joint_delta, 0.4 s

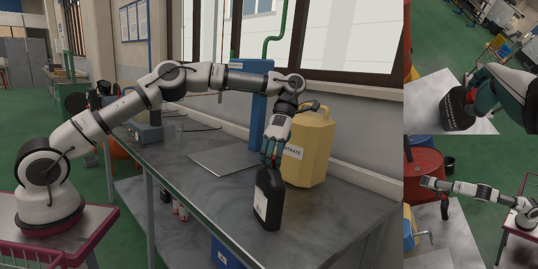R joints 47 57 -50 53 7 101 116, 447 -738 214, 0 0 -100, -92 38 0, 35, tips 9 21 123, 23 64 124, 4 77 125, -13 72 122. Camera -250 -627 508, 94 16 -31, 18 -98 3

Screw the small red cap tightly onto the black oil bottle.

R500500500500500500500526t506488501i498521501m500508500r501513500
